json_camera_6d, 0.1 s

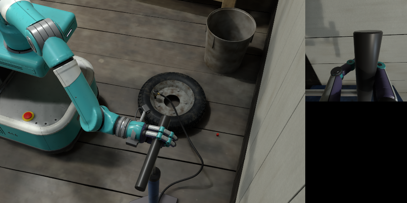R 51 113 972, 94 28 -17, 2 -57 -82, 0, tips 0 2 120, 10 11 124, -10 10 125. Camera 1482, 0 -57 -82
{"arm": {"position": [0.051, 0.113, 0.972], "rotation": [0.331, -0.773, 0.541, 0.023, -0.567, -0.824], "gripper": 0.000, "thumb": [0.000, 0.002, 0.120], "index": [0.010, 0.011, 0.124], "middle": [-0.010, 0.010, 0.125]}}

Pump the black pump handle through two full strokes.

{"arm": {"position": [0.052, 0.124, 0.987], "rotation": [0.329, -0.780, 0.532, 0.002, -0.563, -0.827], "gripper": 0.000, "thumb": [0.000, 0.005, 0.117], "index": [0.010, -0.002, 0.120], "middle": [-0.010, -0.003, 0.120]}}
